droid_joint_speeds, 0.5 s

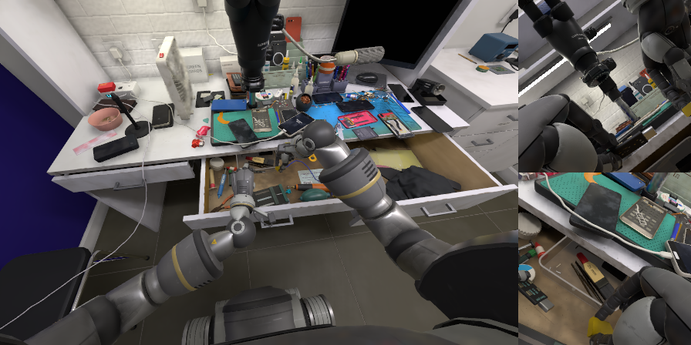R joints 41 27 -24 114 33 -86 37, 587 -126 116, -22 26 -94, 98 6 -21, 4, tips 9 28 104, 15 52 105, 6 38 53, -9 36 47, -18 35 43. L joints 36 22 -65 109 -66 -58 87, 577 -28 126, 77 -15 -62, -62 6 -79, 0, tips 14 -32 104, 21 -42 106, 5 -42 104, -9 -36 47, -18 -35 43. Torso joints 169. Camera 261 -10 581, 56 -8 -83, -15 -99 0

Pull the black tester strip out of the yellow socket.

[-0.28, -0.02, -0.03, -0.18, -0.33, 0.76, -0.14, 1.00, -0.003, -0.001, 0.000, -0.002, 0.005, 0.002, 0.000, 0.000, 0.000, 0.000, 0.000, 0.000, 0.000, 0.000, 0.000, 0.07, -0.09, 0.13, -0.10, 0.84, -0.11, -0.26, 1.00, -0.001, 0.002, 0.001, 0.000, -0.003, 0.000, 0.000, 0.000, 0.000, 0.000, 0.000, 0.000, 0.000, 0.000, 0.000, 0.000]
